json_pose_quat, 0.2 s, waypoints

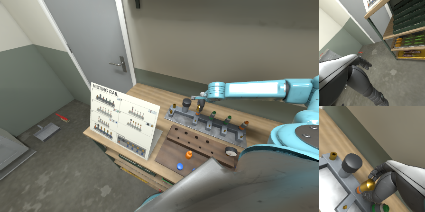R 385 -484 969, -1 0 -100, 71 -71 -1, 39, tips 15 20 124, 24 74 125, 6 73 126. L 150 400 754, 0 0 -100, -100 0 0, 96, tips 15 12 123, 21 -106 124, 4 -106 125. Base. Head -30 46. Camera 115 -40 1439, 61 -35 -71, -50 -87 0
{"right": {"position": [0.385, -0.484, 0.969], "rotation": [0.001, -0.923, -0.384, 0.005], "gripper": 0.039, "thumb": [0.015, 0.020, 0.124], "index": [0.024, 0.074, 0.125], "middle": [0.006, 0.073, 0.126]}, "left": {"position": [0.150, 0.400, 0.754], "rotation": [0.000, -0.707, 0.707, 0.000], "gripper": 0.096, "thumb": [0.015, 0.012, 0.123], "index": [0.021, -0.106, 0.124], "middle": [0.004, -0.106, 0.125]}, "base": [0.000, 0.000, 0.000], "head": [-0.520, 0.794]}

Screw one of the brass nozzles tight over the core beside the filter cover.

{"right": {"position": [0.384, -0.485, 0.969], "rotation": [0.002, -0.818, -0.576, 0.001], "index": [0.024, 0.073, 0.125], "middle": [0.006, 0.074, 0.125]}}
